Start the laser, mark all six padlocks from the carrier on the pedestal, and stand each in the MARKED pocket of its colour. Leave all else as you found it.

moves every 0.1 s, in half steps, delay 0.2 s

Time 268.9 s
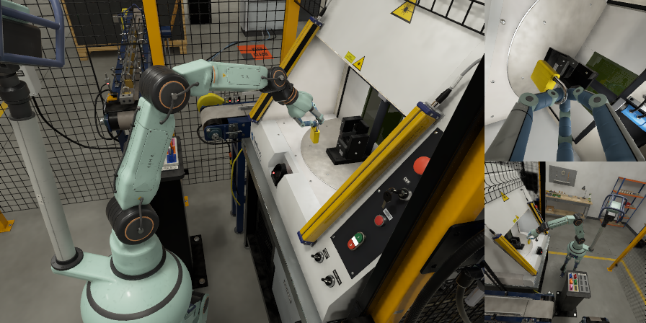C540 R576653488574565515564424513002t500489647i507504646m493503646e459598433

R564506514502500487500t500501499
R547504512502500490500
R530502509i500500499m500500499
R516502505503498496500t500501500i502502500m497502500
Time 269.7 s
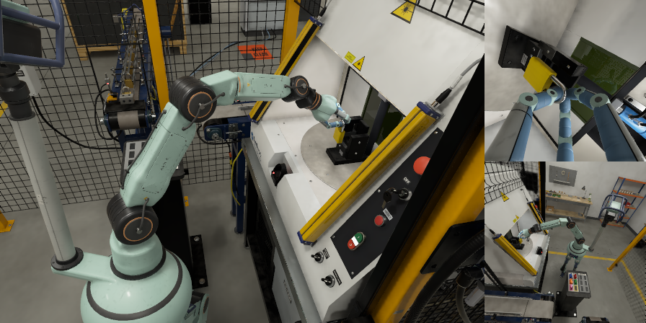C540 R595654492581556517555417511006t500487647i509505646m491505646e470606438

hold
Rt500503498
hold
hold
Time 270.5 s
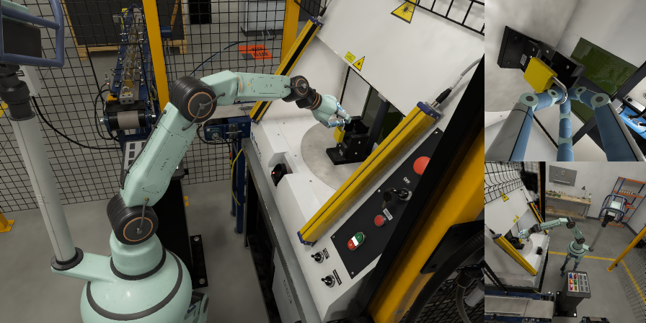C540 R595654492581556517555417511006t500489646i510506646m490505646e470606438

R505500502
R514500504
R523500506t500502500
R533502507
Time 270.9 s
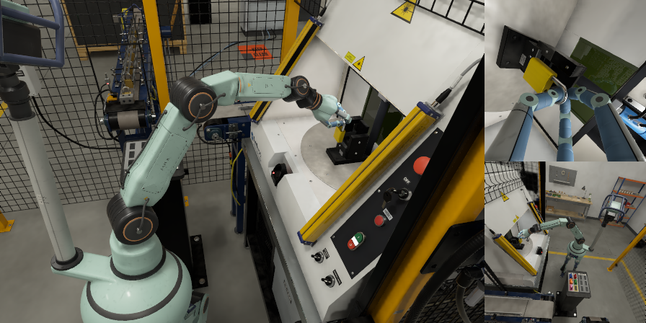C540 R596654492581556517555417511006t500489646i510506646m490505646e472607438

R541500510
R546500510
R543500509
R538502507
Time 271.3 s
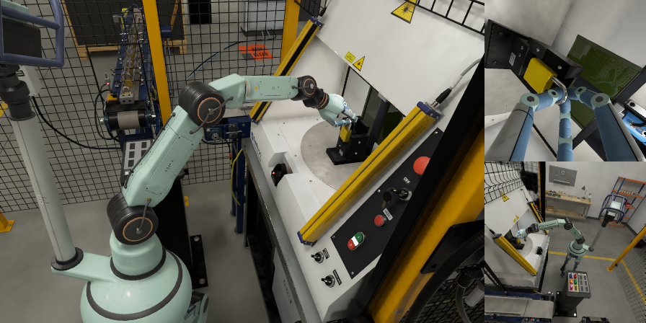C540 R604655494581556517555417511006t500489647i510506646m490505646e479614441

R528502506
R520502503t500501499
R513504502
R508508503
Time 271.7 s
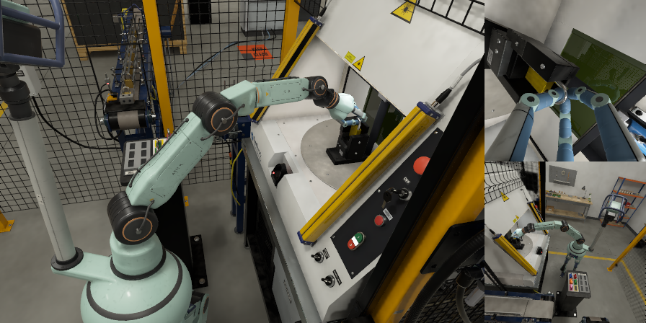C540 R611655496581556517555417511006t500489647i510506647m490505646e486620442

R503508501
R497506499t500502498
R492504497
R488502499
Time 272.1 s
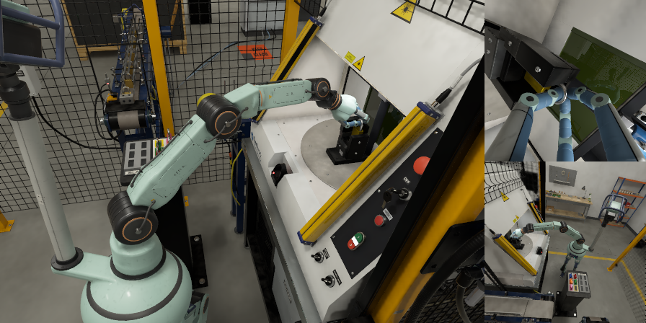C540 R613657496581556517555417511006t500489647i510506647m490505646e486621443

R487504498
R489508497t500502500
R493510499
R496510500
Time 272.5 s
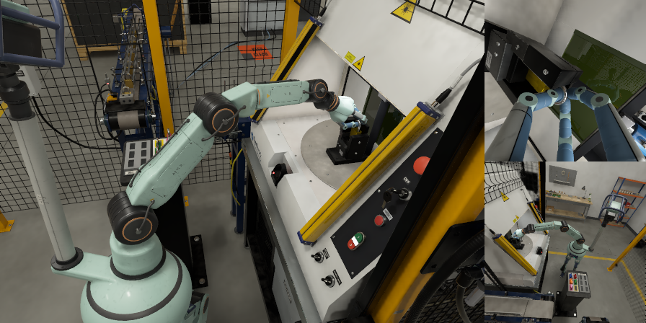C540 R611658495581556517555417511006t500489646i510506647m490505646e484619442

R497508499
hold
hold
Rt500497499i503502500m497502500
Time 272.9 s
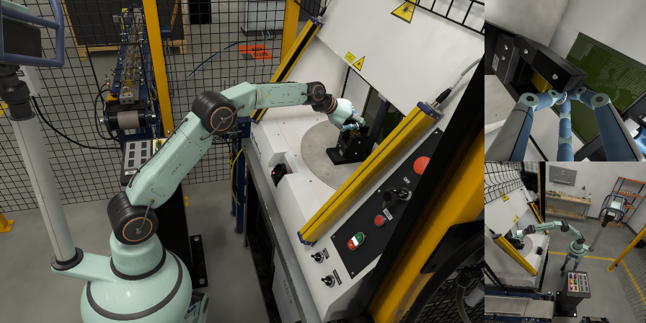C540 R610660495581556517555417511006t500489647i510506647m490505646e484618442

Rt500491499i508504500m493505500
R500498500t500490499m493504500
Rt500493500
Rt500498501
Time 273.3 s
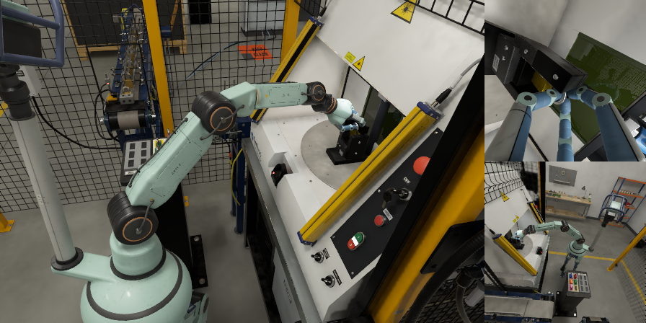C540 R610660495581556517555417511016t500484646i514508646m486508646e484618442

R498498501
R496492500i502501501
R486486499
R475482495
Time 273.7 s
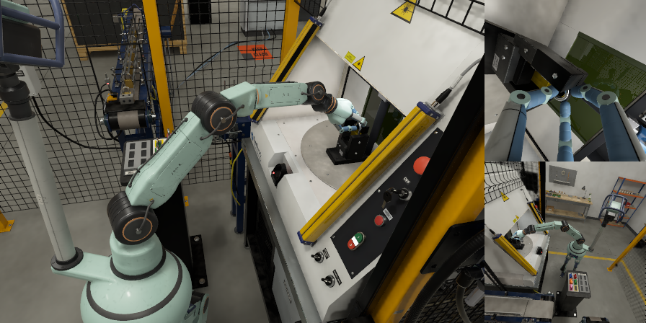C540 R610659495581556517555417511023t500480647i517510646m483510646e483618442

R464478492
R453478488
R451482489
R455486492
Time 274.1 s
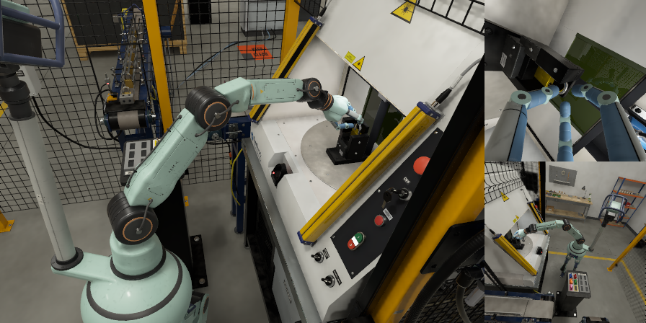C540 R603655494581556517555417511024t500480647i518510647m483510646e476611440

R469492494
R482496496i499500500
R493500499
hold
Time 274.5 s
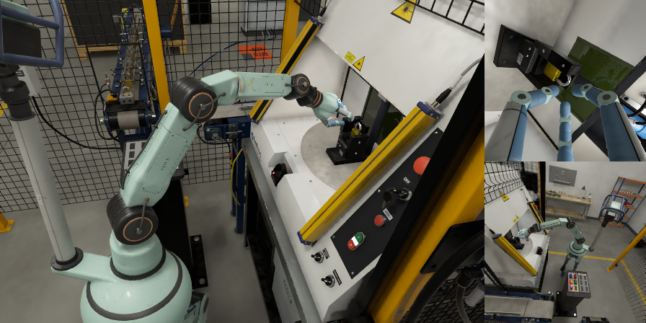C540 R595653492581556517555417511024t500480647i518510647m483510646e470605438

hold
R475504495t500504500i496497500m503499500
R446508488499500503500t500505500i495497500m504498500
R421510483t500505500i495497499
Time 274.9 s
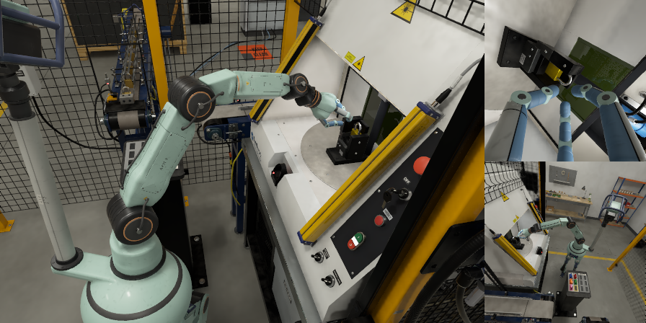C540 R594653492581556517555417511023t500480647i517510647m483510646e468604437

R408514481498502505500t500505500i495497499m504497500
R404518481t500505500i495497500m504498500
R404522481498500505500t500505500m504498500
R404526481498500505500t500505500i496497500m504498500
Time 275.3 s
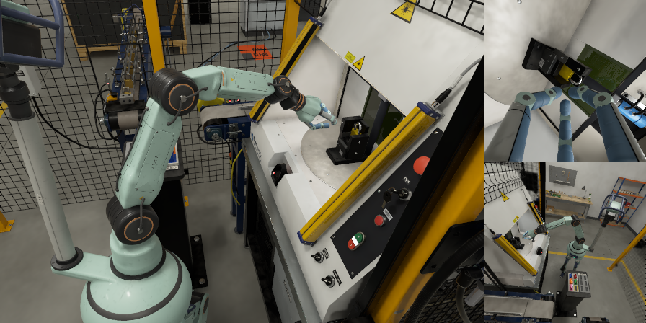C540 R576655488580558516557418511011t500487647i511506646m487507647e454595432

R406530480498500505500t500505500i495497500m504497500
R407538479499500507500t500505500i495497500m504497500
R412546479t500504500m505497500
R415554480498502505500t500503498i496497497m503498498
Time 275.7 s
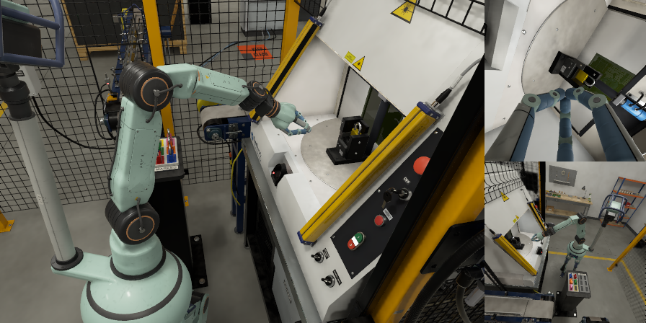C540 R555661484578560517559420512001t500492647i507504648m492505647e440590425

R419560479497502506500t500506497i493495495m506496496
R424566481m506496496
R432570482500500504500
R446578483500500504500m506497497
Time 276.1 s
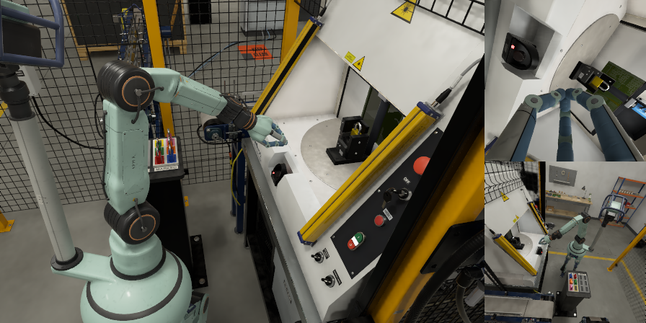C540 R536673479577562515561422513000t500493647i506504647m493504647e434588420

R468580487
R501574497499500503500i493496496
R527568504
R540554506
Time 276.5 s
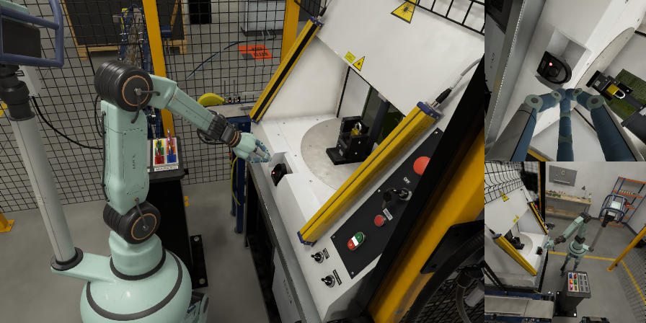C540 R527690476576564516562423513000t500493647i506504647m493504647e437589425

R540544506
R532534506t500505497i494497496
R525524505
R520518503
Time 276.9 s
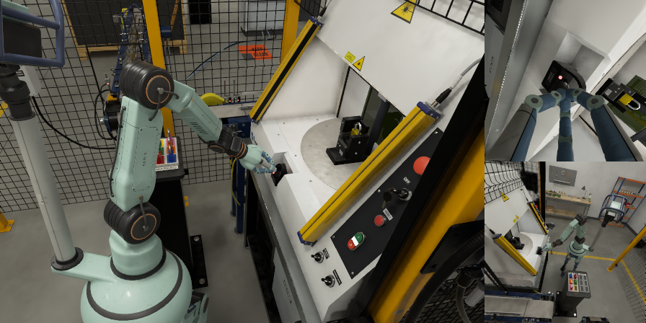C540 R535701478575564516563423513000t500493647i506504647m493504647e447594433

R515514503t500504498i494497497
Rt500509495i487492492m512493493
R505504502t500521486i473484478m526484479
R493492499t500531476i462477461m537478462
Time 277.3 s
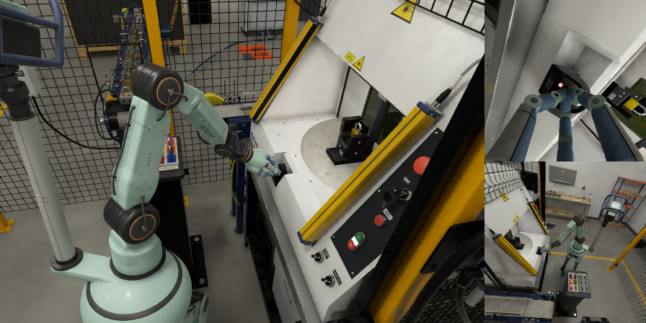C540 R538704478575564516563423513000t500494646i506505647m494504647e450596436

R478476496t500532475i462477459m537478460
R468460494499500498500t500532475i462477459
R460446494501500497500t500532475
R458436493502500495500
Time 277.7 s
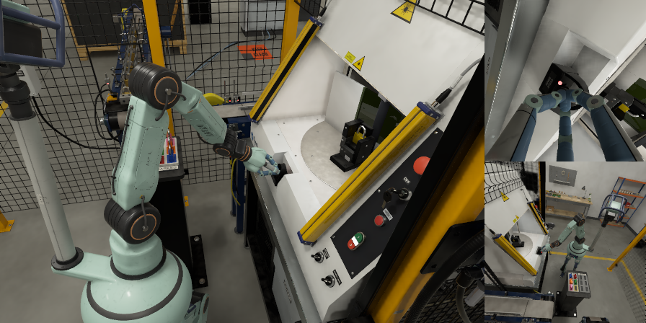C540 R535701478575564516563423513000t500495646i504504646m495503646e445593432

R461430495501500493500
R475426500501500493500
R492420502501500493500
R515422508502502490500t500529477i464479463m535480464
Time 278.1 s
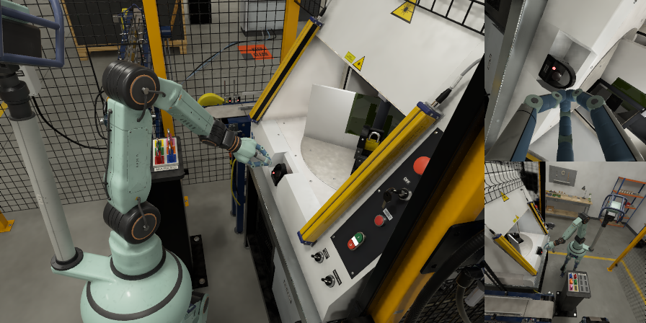C540 R526686477578560516559420512000t500495646i504504646m495503646e433588420

R533426512503502489500t500524483i470482472m529484473
R539436513502500490500t500518488i476486481m523488482
R537442510502500490500t500512493i483491488m515491489
R529456507503500492500t500505497i491495495m507496495
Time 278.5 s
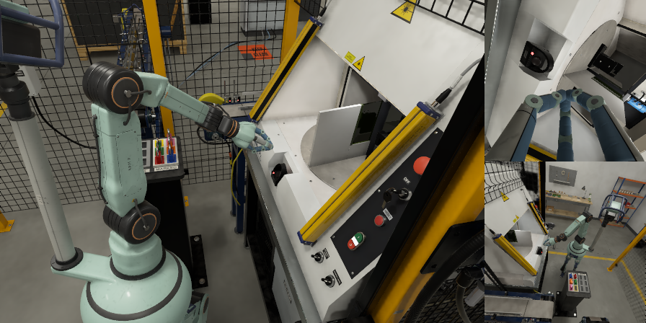C540 R531669478582555517553416511000t500495646i504504646m494503646e429587416

R519472506502500495500t500501499i496499498m502499498
R509486504t500501498i496499498
Rm503498498
R500500500
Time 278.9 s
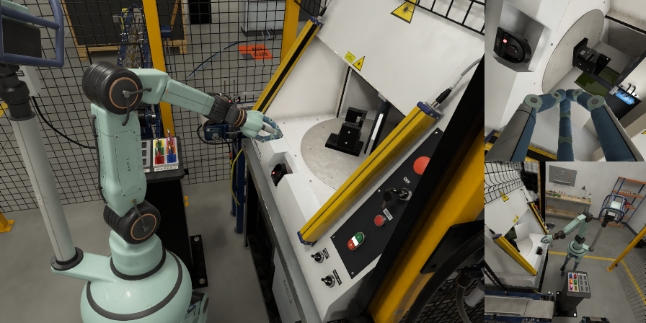C540 R536661480585551517550414510000t500493646i505505647m492504646e429587416

hold
hold
hold
Rt500503499
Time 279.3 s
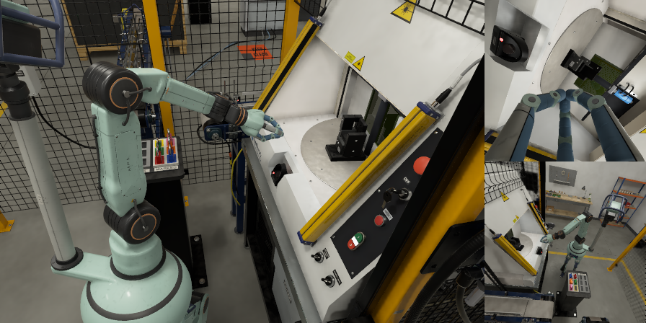C540 R536661480585550517549414510000t500493646i505505647m492504646e429587416

hold
hold
hold
hold
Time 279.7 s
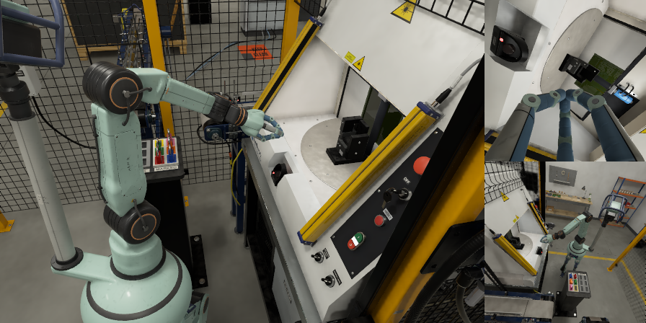C540 R536661480585550517549414510000t500493646i505505647m492504646e429587416

hold
hold
hold
hold
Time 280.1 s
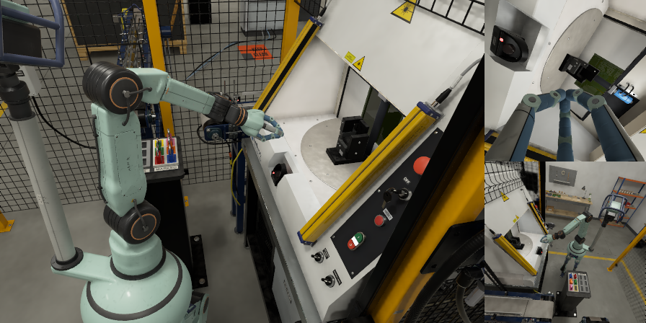C540 R536661480585550517549414510000t500493646i505505647m492504646e429587416

hold
hold
hold
hold
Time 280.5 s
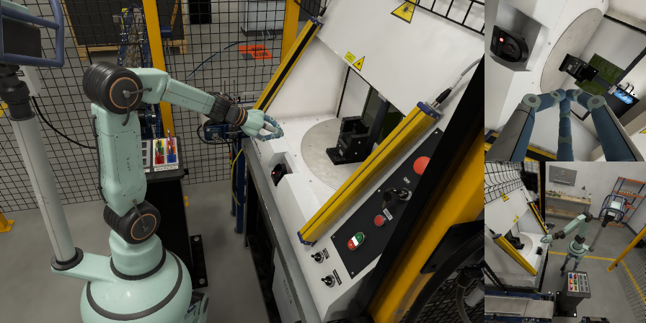C540 R536661480585550517549414510000t500493646i505505647m492504646e429587416

hold
Rt500504499
hold
hold
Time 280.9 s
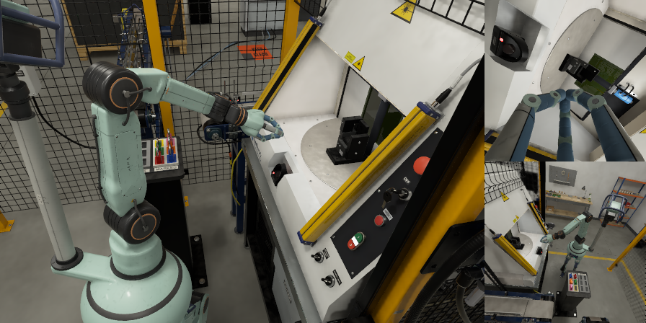C540 R536661480585550517549414510000t500493646i505505647m492504646e429587416

Rt500503498
Rm504498498
hold
hold
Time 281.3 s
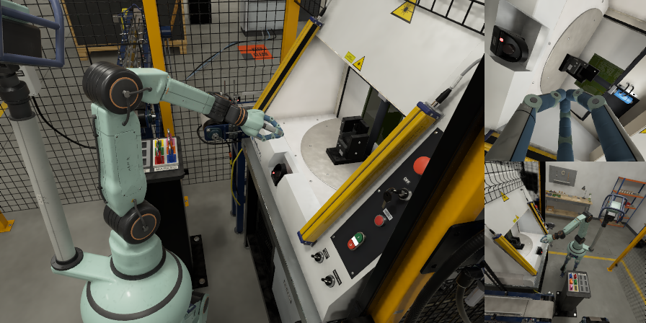C540 R536661480585550517549414510000t500493646i505505647m492504646e429587416

hold
hold
hold
hold
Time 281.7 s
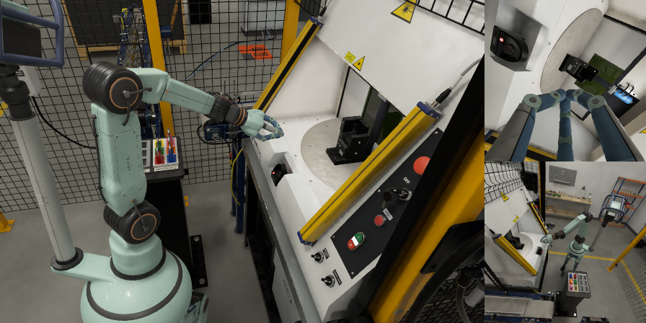C540 R536661480585550517549414510000t500493646i505505647m492504646e429587416

hold
hold
hold
hold
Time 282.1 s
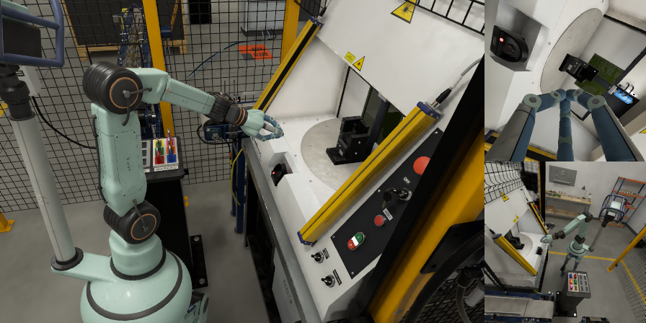C540 R536661480585550517549414510000t500493646i505505647m492504646e429587416

hold
hold
hold
hold
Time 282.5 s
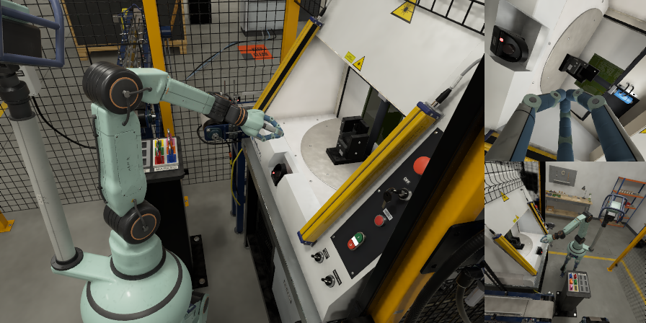C540 R536661480585550517549414510000t500493646i505505647m492504646e429587416

Rt500504499
hold
hold
hold
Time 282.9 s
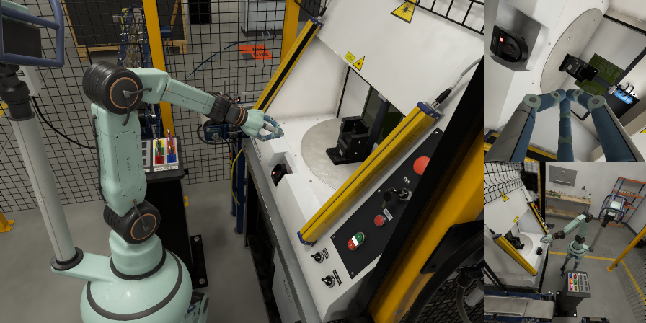C540 R536661480585550517549414510000t500493646i505505647m492505646e429587416

Rt500503498
hold
hold
hold
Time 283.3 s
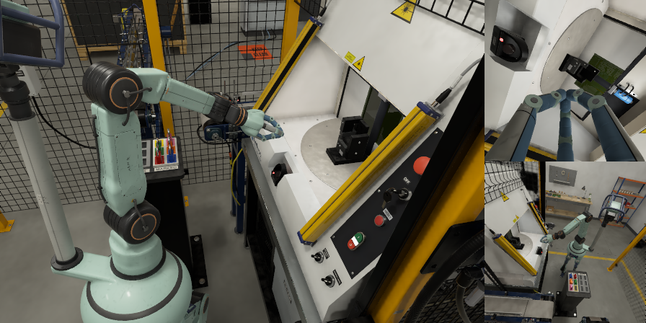C540 R536661480585550517549414510000t500494646i505506647m492505646e429587416

hold
hold
hold
hold
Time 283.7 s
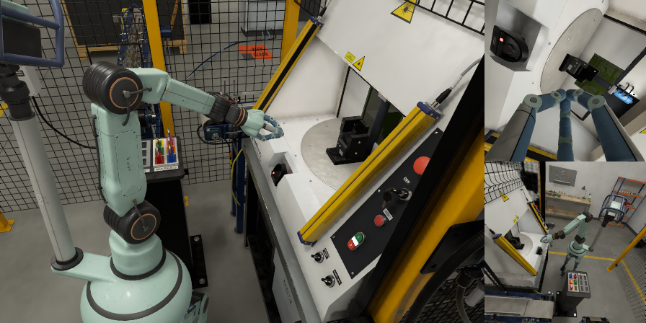C540 R536661480585550517549414510000t500494646i505506647m492505646e429587416

hold
hold
hold
Rm505498498
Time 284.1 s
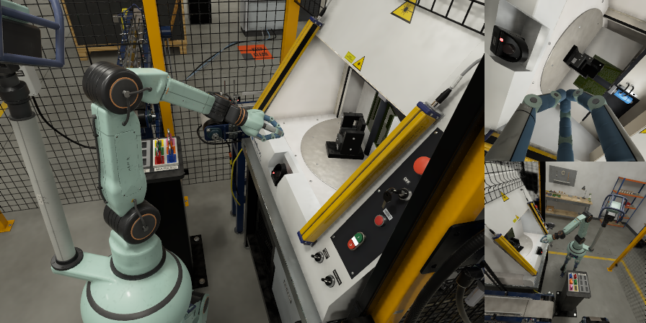C540 R536661480585550517549414510000t500494646i505506647m492505646e429587416

hold
hold
hold
hold
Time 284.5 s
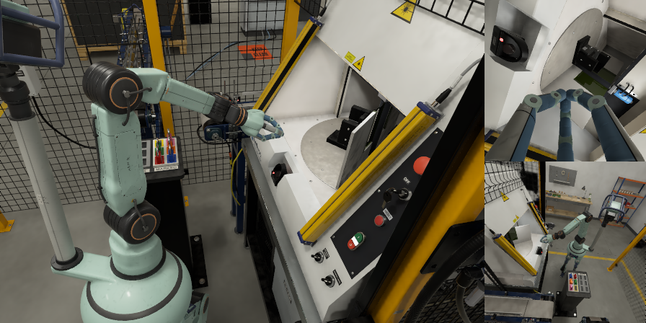C540 R536661480585550517549414510000t500494646i505506647m492505647e429587416

hold
hold
hold
hold
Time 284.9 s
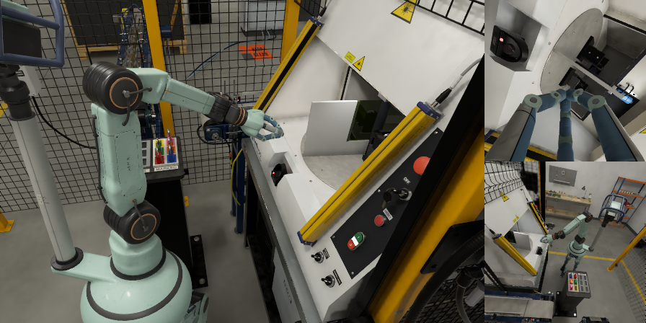C540 R536661480585550517549414510000t500494646i505506647m492505647e429587416

hold
hold
hold
hold
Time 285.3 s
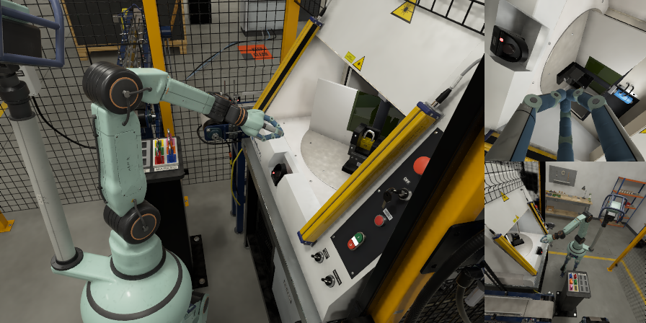C540 R536661480585550517549414510000t500494646i505506647m492505647e429587416

hold
hold
hold
hold
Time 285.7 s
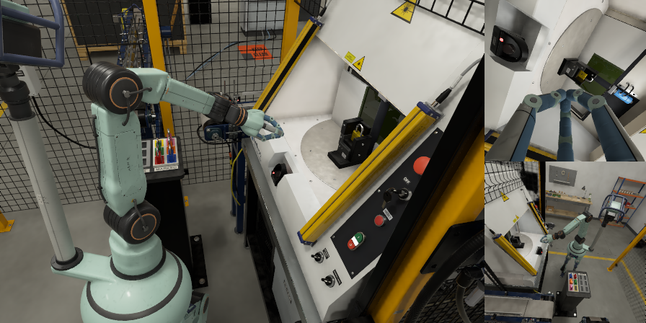C540 R536661480585550517549414510000t500494646i505506647m492505647e429587416

hold
Rm504497498
hold
hold
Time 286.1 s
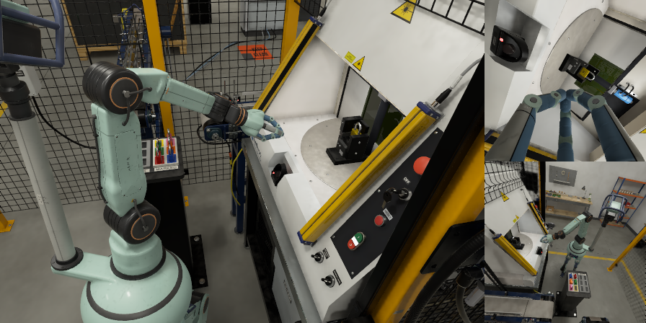C540 R536661480585550517549414510000t500494646i505506647m492505647e429587416

R518498504
R540496508t500501499i498499498m502499498
R564496514t500492500i506504500m495503500
R579494517t500485500i513508500m488507500
R591492518t500485501i514509501m487508501
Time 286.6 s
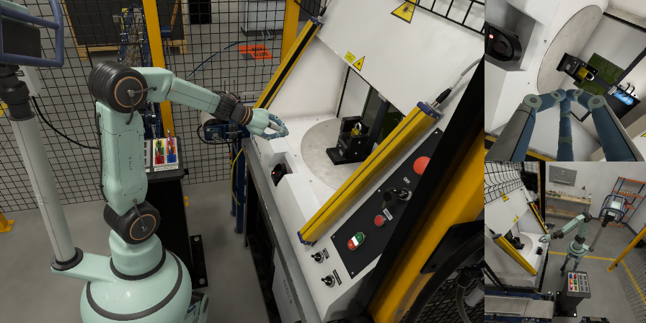C540 R544660482585551517550414510002t500492646i506506647m492505646e434588420

R596492519i510506500m491505500
R597492521i505502500
R597490521501498497500m499500500
R600490522i500499500
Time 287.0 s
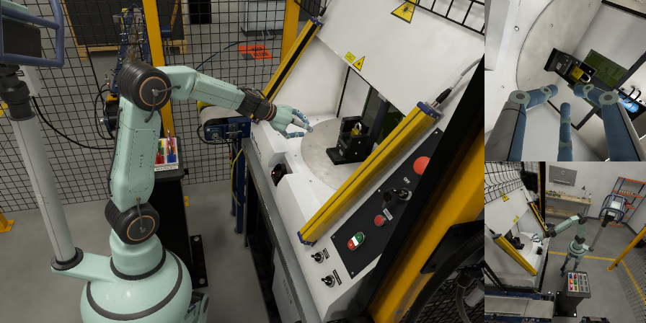C540 R565659486584551517550414510030t500477647i519514647m480512647e447593429

R601490519t500501500i500499500
R599490520i500499500m501500500
R600490522i500499500
R592494519
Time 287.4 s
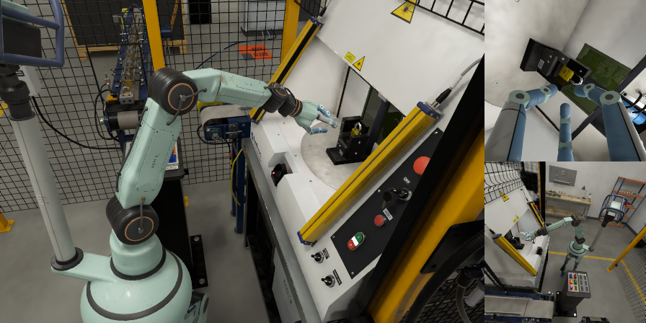C540 R587657491584551517550414510030t500478647i520513647m480512647e463601436

R584498517i499498500m501499500
R568502514501500497500
R556508511
R543508509
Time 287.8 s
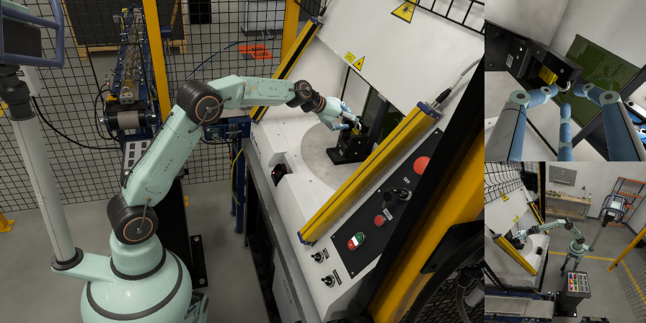C540 R605657494584551517550414510028t500478647i519511647m481511647e477612441

R532506506
R525504505
R521502505
R513502502
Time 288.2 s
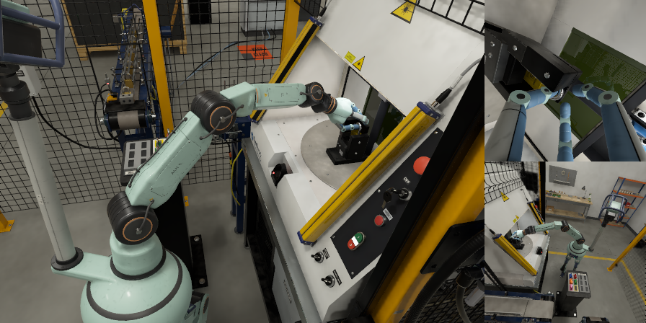C540 R613658496585550517549414510028t500478647i519511647m481511647e484619443

hold
hold
R498498501t500501500i495497500m504497500
R500496500
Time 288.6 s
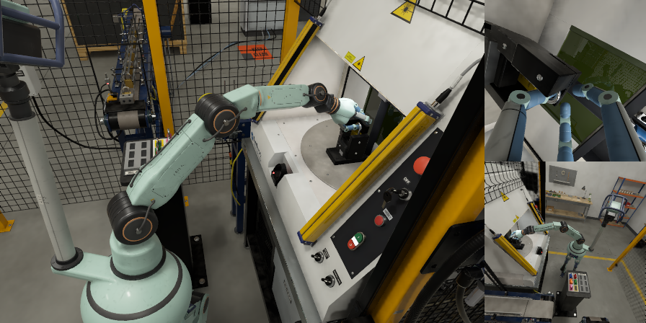C540 R614658496585550518549413510028t500478647i519511647m481511647e486621443

R500494500i495497500m505497500
R500492500i495497500m505498500
R498488501i496498500m505498500
R497486499t500505498i497498498m503499498
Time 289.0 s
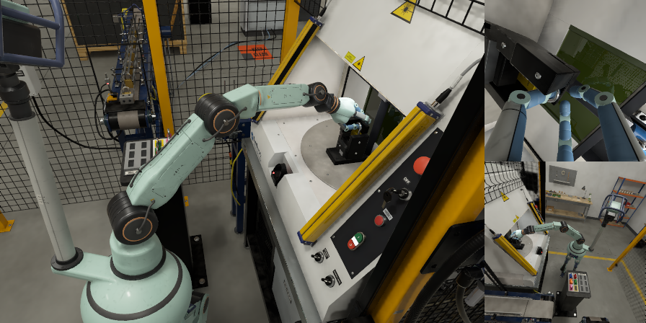C540 R614657496585550518549413510020t500477647i513508647m486508647e485621443

R497484499t500510496i492495495m508496495
R497486499t500515494i487492491m513492491
R496488500t500515493i485492490m514492490
R493490499t500510495i489495492m511494493
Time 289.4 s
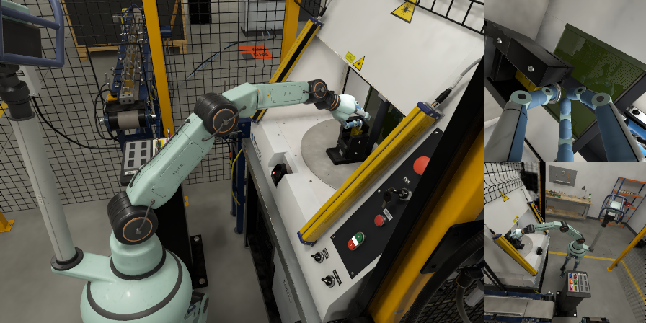C540 R614654496585550518549413510003t500485645i506503643m493504643e485620443

Rt500508496i488496493m511495493
R497498499t500503500i493499498m506498498
Rt500499502i498502501m502501501
Rt500494503i505505504m495505504
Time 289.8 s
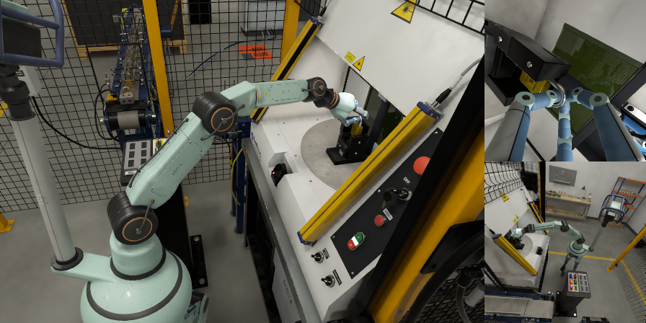C540 R613653496585550518549413510000t500490643i505500642m494501642e484619442

Rt500505501i502503502m498503502
hold
Rt500507500
Rt500509498
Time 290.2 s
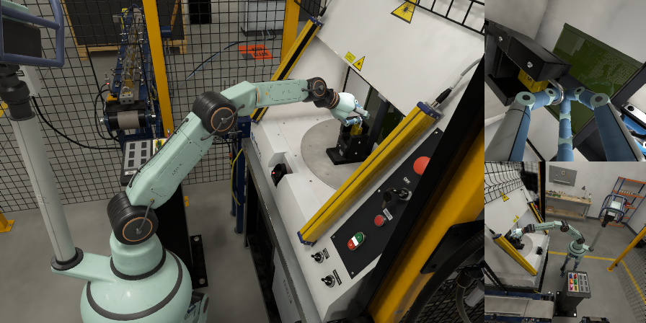C540 R613653496585550518549413510004t500489646i508504645m491505645e484619442

Rt500509497
hold
hold
Ri500499499
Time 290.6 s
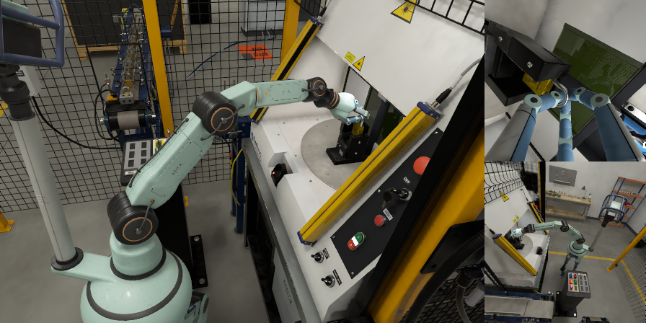C540 R613653496585550518549413510001t500495646i508505645m491506645e484619442

hold
hold
R495498498t500504498
R485498497
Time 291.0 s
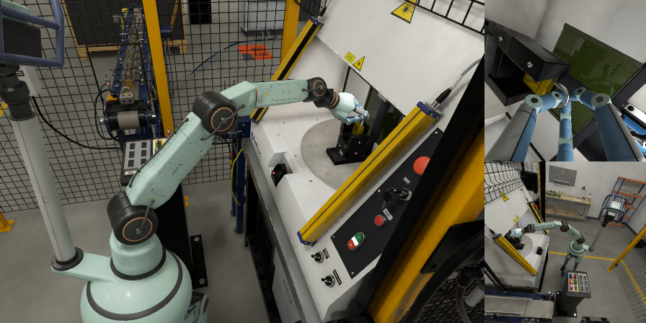C540 R613653496585550518549413510001t500495646i508506645m491506645e484619442

R470498495
R457498491
R439498487
R423498486499500503500
